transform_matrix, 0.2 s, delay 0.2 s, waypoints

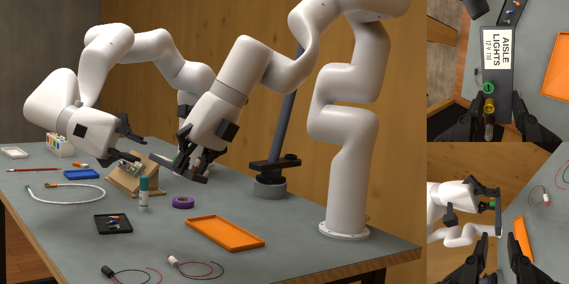R 544 105 214, -49 83 -25, 33 -8 -94, 32. L 493 257 205, 34 -25 -91, -94 -10 -33, 45. Camera 1127 1117 454, -61 -77 -18, -79 62 5
right matrix: 0.803 0.334 -0.494 0.544 0.546 -0.079 0.834 0.105 0.240 -0.939 -0.246 0.214; gripper: 0.032
left matrix: 0.005 -0.940 0.342 0.493 -0.964 -0.095 -0.248 0.257 0.265 -0.329 -0.906 0.205; gripper: 0.045

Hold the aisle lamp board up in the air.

right matrix: 0.803 0.334 -0.494 0.537 0.546 -0.079 0.834 0.119 0.239 -0.939 -0.246 0.210
left matrix: 0.005 -0.939 0.343 0.493 -0.964 -0.096 -0.248 0.257 0.266 -0.329 -0.906 0.205; gripper: 0.036
